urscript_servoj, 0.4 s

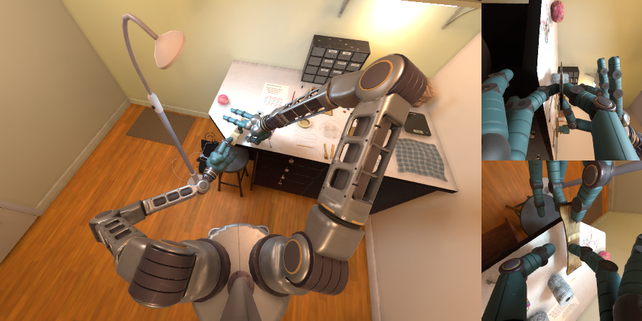R joints 14 45 12 110 23 4 -85, 757 -68 1005, 38 43 -82, 52 63 57, 31, tips 0 -31 232, 37 165 206, 0 28 235, -37 164 207. L joints 71 101 46 117 -62 -38 112, 729 30 972, 88 -47 -1, 1 0 100, 0, tips 0 14 231, 37 -124 232, 0 -13 234, -37 -124 232. Torso joints 231. Camera 45 -2 1917, 50 -3 -87, -5 -100 0
servoj([0.2471, 0.7848, 0.2077, 1.9261, 0.4088, 0.0738, -1.4755]) # right
rq_move(216) # right
set_thumb([0.000, -0.031, 0.232]) # right
set_index([0.037, 0.165, 0.206]) # right
set_middle([0.000, 0.028, 0.235]) # right
set_ring([-0.037, 0.164, 0.207]) # right
servoj([1.2441, 1.7597, 0.7966, 2.0458, -1.0827, -0.6673, 1.9633]) # left
rq_move(255) # left
set_thumb([0.000, 0.014, 0.231]) # left
set_index([0.037, -0.124, 0.232]) # left
set_middle([0.000, -0.013, 0.234]) # left
set_ring([-0.037, -0.124, 0.232]) # left
set_torso([0.231])

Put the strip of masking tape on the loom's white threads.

servoj([0.3429, 0.6588, 0.2533, 2.0397, 0.3871, 0.1013, -1.4936]) # right
rq_move(217) # right
set_index([0.037, 0.164, 0.207]) # right
servoj([1.2544, 1.8147, 0.7725, 2.0018, -1.1247, -0.6946, 1.9643]) # left
set_thumb([0.000, -0.002, 0.224]) # left
set_middle([0.000, 0.013, 0.222]) # left
